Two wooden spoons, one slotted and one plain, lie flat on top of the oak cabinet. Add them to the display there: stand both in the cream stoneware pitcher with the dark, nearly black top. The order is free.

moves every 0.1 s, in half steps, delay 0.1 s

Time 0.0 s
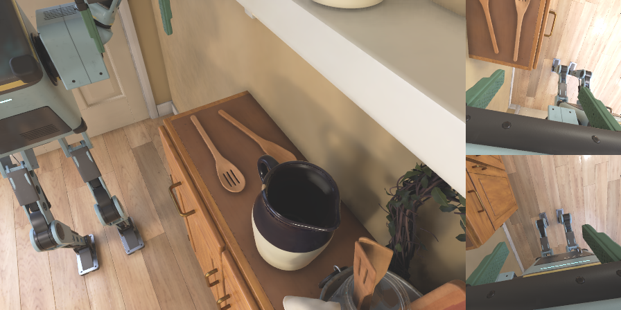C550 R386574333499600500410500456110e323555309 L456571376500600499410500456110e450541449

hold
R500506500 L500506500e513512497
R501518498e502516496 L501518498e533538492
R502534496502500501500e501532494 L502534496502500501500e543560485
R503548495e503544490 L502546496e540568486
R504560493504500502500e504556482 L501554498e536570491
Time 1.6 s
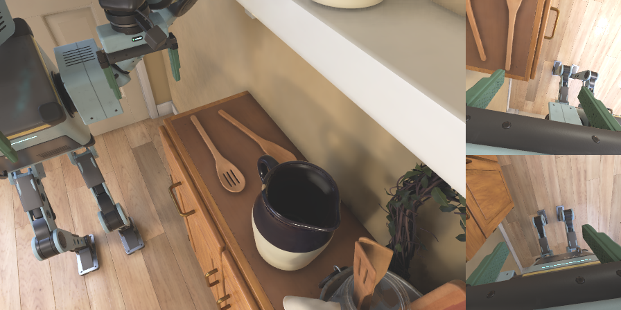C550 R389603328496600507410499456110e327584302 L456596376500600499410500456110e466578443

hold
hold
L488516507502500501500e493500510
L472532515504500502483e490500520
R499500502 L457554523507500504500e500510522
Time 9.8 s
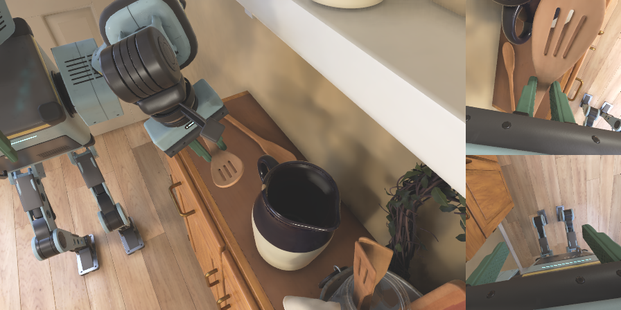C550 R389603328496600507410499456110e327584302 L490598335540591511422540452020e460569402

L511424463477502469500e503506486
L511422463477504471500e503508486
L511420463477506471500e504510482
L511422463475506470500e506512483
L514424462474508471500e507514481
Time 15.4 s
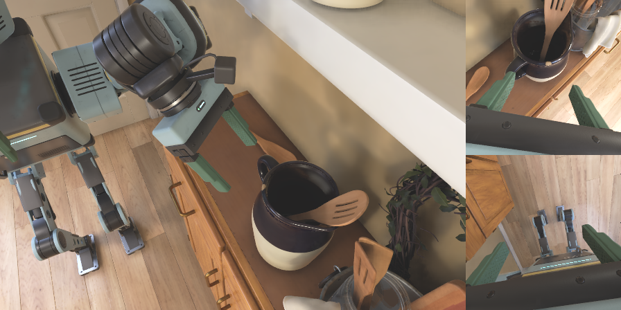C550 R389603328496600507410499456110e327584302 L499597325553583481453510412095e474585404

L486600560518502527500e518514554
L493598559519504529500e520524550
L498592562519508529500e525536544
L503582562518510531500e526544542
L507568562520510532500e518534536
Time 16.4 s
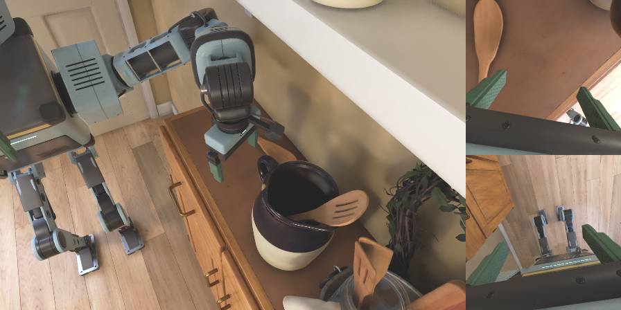C550 R389603328496600507410499456110e327584302 L501632358500600510433507426106e482596424

L524502554519514529500e493486496
L524496550518512527500e492484489
L524496546516510521500e492482485
L519494534512508517500e489480486
L513496524508506511500e491480487
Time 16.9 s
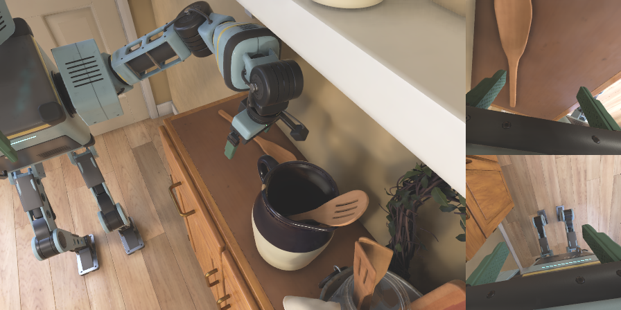C550 R389603328496600507410499456110e327584302 L507631370480595524425501434106e480593423

L507496512504502504500e493486492
L503498504502500501500
hold
hold
L501512507505500503500
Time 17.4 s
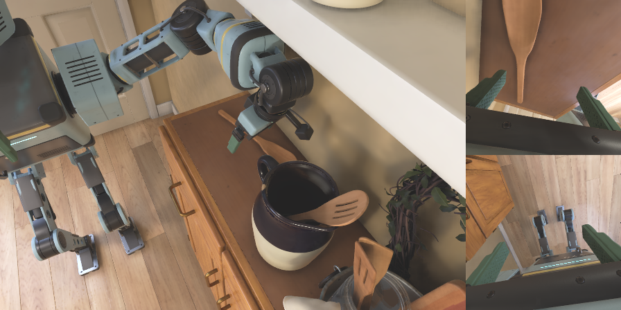C550 R389603328496600507410499456110e327584302 L508631372477593527424500435106e479590421

L503526513510500507500e503502490
L504540515511500510500
L502546514510500507500
L501542512506500505500
L499532506
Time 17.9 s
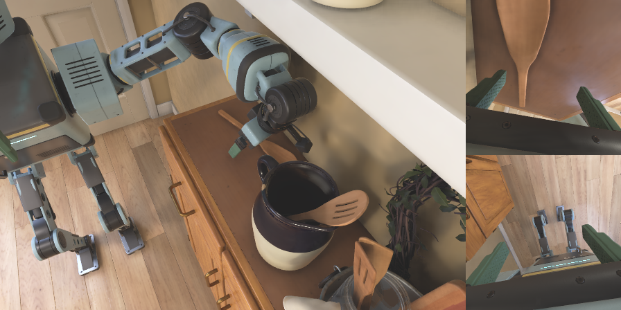C550 R389603328496600507410499456110e327584302 L509640375471589535424500435106e480592419

L499522502
L499514502
hold
L500504500
L500504500500500500460
L500504500501500498460
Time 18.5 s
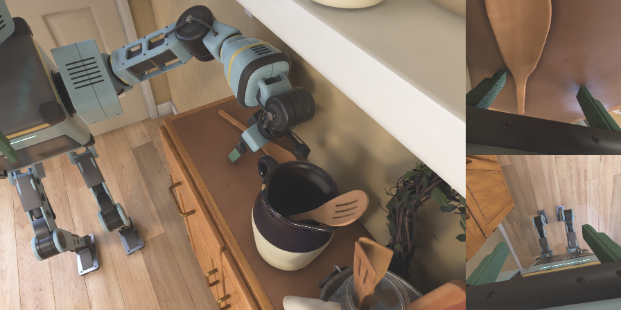C550 R389603328496600507410499456110e327584302 L508644376470589534424500435105e481594420

L500502500503500499460
L503504504503500499460
L503504504501500498460
L503504504501500498460
L503504504501500498460
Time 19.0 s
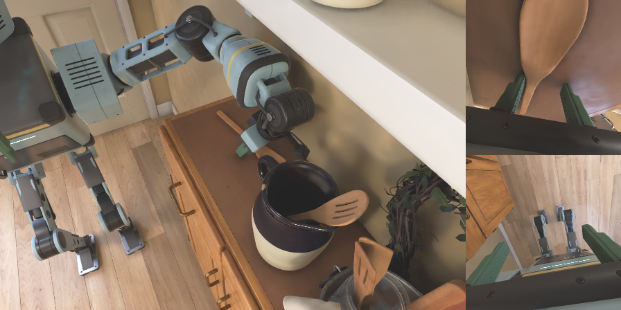C550 R389603328496600507410499456110e327584302 L508644375470589535424500435045e481594420

L503502504503500499468
hold
L502504501500500500500
hold
hold
L496488496501500498500
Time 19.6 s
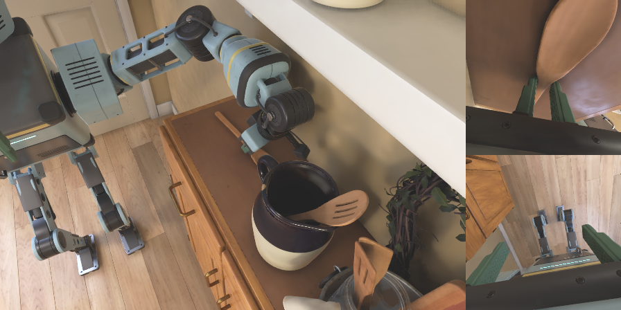C550 R389603328496600507410499456110e327584302 L508644376471589535424500435021e481594420

L486470488502500496500
L462456468502502492500
L443454449502502487500
L434452436502502483500
L433452431499502479500
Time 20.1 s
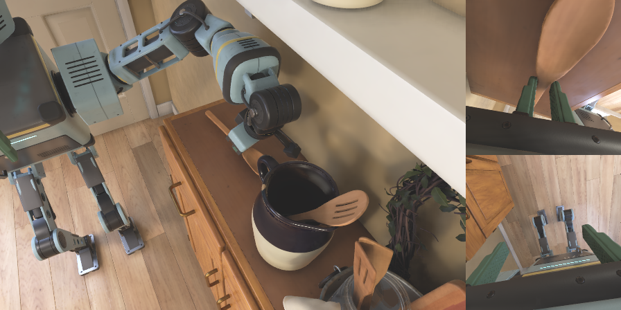C550 R389603328496600507410499456110e327584302 L499635368478590537423507436020e476586415

L435454428498502477500
L438454427497502474500
L448456425494504471500
L460458427493506465500e456464454
L475460434491508464500e466478461
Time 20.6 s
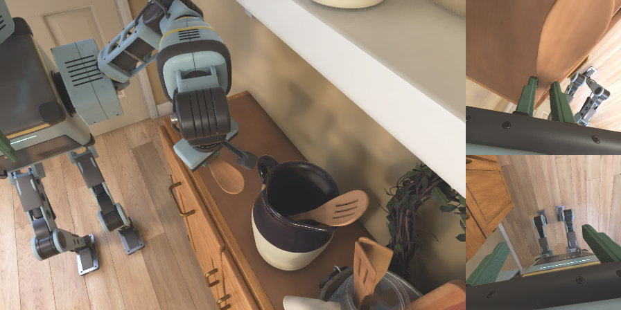C550 R389603328496600507410499456110e327584302 L484623350499593536425523438020e467575405

L489464445489508463500e480490472
L502468456488508465500e493498483
L511468463486508464500e500502491
L520462469484508465500e498498499
L524458474483508467500e496494507
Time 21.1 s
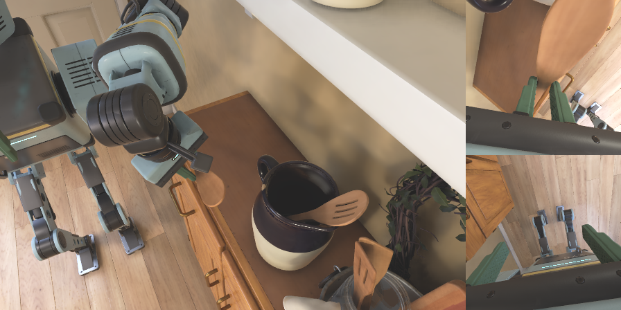C550 R389603328496600507410499456110e327584302 L482612334537590523434543439020e462572398

L528454480483510467500
L532448485481510466500
L533440487478508467500
L532432489477506469500
L530426488477506471500
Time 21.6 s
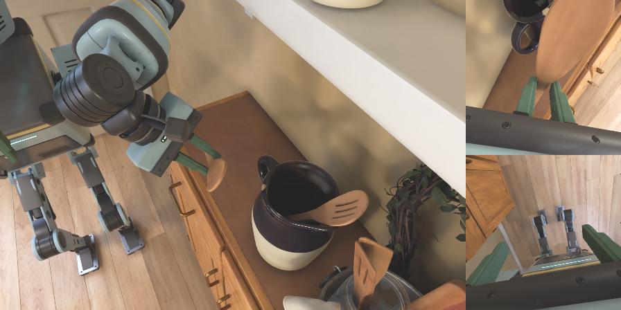C550 R389603328496600507410499456110e327584302 L490600330562578506443551436020e460569402

L530420488476506472500e497492523
L529412486474506471500e507504517
L529408483471504472500e504502511
L527410478470502474500e496496503
L524410469469502476500e498500490
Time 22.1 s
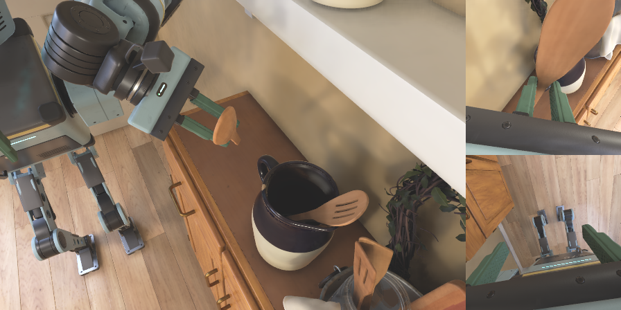C550 R389603328496600507410499456110e327584302 L498577326580558487453548426020e459567408

L524420461469500478500e503508477
L528434453468498480500e503512466
L529454445469496482500e510522453
L529474445471496486500e519536447
L525494454479498492500e521540452
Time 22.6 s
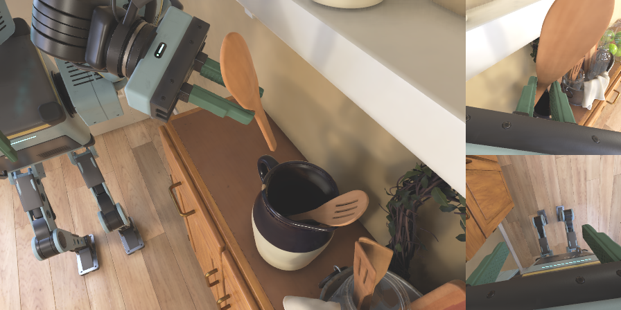C550 R389603328496600507410499456110e327584302 L505557316590535474462532413020e460570400

L521504466487498496500e518536464
L512504481493498496500e509520482
Le503506495
hold
hold
